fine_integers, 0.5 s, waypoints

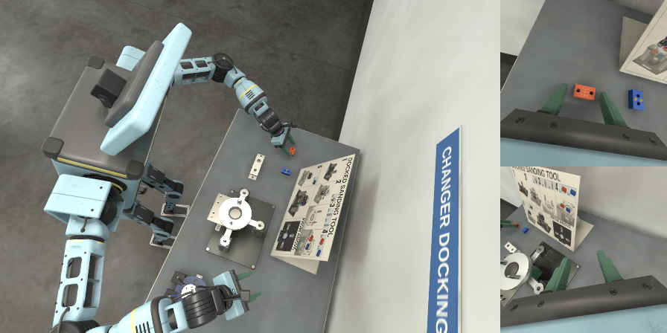R 529 -393 260, 62 37 -69, 50 -86 -1, 50. L 660 239 31, 63 -16 -76, -23 -97 1, 60. Base. Camera 461 -457 1154, 2 45 -89, 99 12 8
52929,-39315,26034,-26137,-7035,-11208,5048,65992,23944,3067,28508,-3280,10414,5965,0,0,0

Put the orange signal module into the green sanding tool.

52798,-39285,26100,-26129,-7038,-11219,5048,66413,23793,2067,28459,-3417,10415,0,-43,-10,-2
